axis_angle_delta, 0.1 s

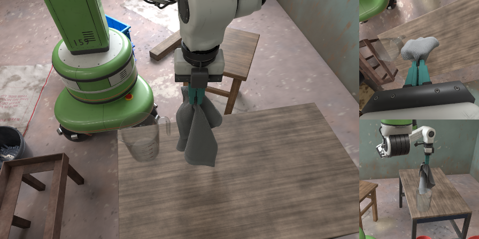R 595 374 313, 0 0 -100, 16 99 0, 7. Camera 934 279 723, -56 9 -82, 17 99 0

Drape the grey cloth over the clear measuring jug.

position: -1.4 -3.9 0.7; rotation: -0.03 0.10 0.99 0.5; gripper: 0.6
